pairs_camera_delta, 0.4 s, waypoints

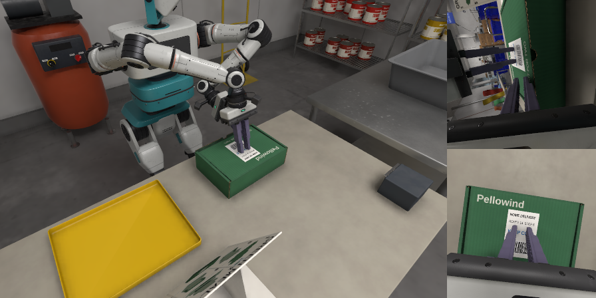R 75 -5 983, 16 87 47, -78 40 -48, 22. L 74 -70 1056, 58 74 -33, -23 54 81, 10. Base. Camera 734, 1 -76 -65

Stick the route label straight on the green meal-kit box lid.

R: position x=-27 y=-19 z=+27 rotation rx=+0.5 ry=-0.4 rz=+0.4 | L: position x=+2 y=+5 z=+3 rotation rx=+0.9 ry=-0.5 rz=+0.1 grip=+2 | base forward=+0 left=+0 turn_left=+0.0
